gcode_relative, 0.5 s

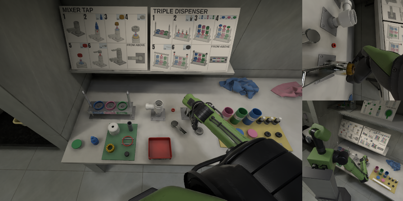R 457 -450 116, 24 -64 -73, 94 34 1, 28, tips 15 17 124, 15 77 126, 7 44 74, -10 40 66. Base. Head -25 53. Camera 117 -32 787, 55 -25 -80, -42 -91 0

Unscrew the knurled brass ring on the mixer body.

G91 G1 X0.2 Y-2.7 Z1.3 A24.4 B6.9 C-49.3 S28.6
